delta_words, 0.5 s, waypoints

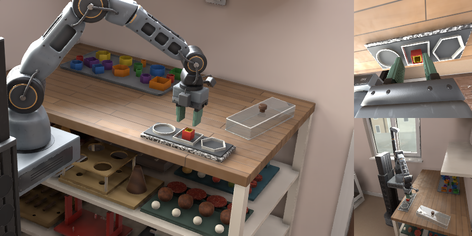R 87 748 1609, 0 100 0, 88 -1 -48, 44. Base. Camera 827, 3 42 91, 100 -7 0

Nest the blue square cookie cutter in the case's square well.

R left 105 up 4 away 167 cw 10 B500500500
